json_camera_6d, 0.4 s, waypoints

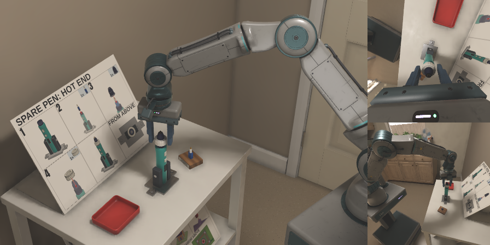R -64 45 1589, 0 80 60, -97 -14 19, 43. Camera 1151, 0 -80 -60
{"arm": {"position": [-0.064, 0.045, 1.589], "rotation": [-0.241, 0.583, -0.776, -0.971, -0.142, 0.194], "gripper": 0.043}}

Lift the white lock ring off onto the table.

{"arm": {"position": [-0.064, 0.045, 1.589], "rotation": [-0.833, 0.330, -0.443, -0.553, -0.499, 0.668], "gripper": 0.043}}
